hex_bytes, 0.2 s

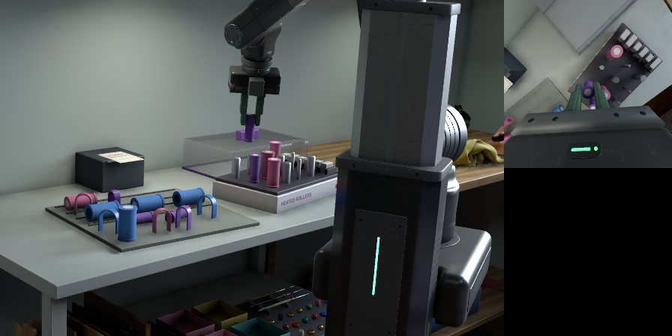R 15 337 1871, -4 97 25, 99 0 13, 21. Base. Camera 514, 1 23 97, 100 -6 0

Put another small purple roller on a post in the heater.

7F482A854800800800FEE800800800
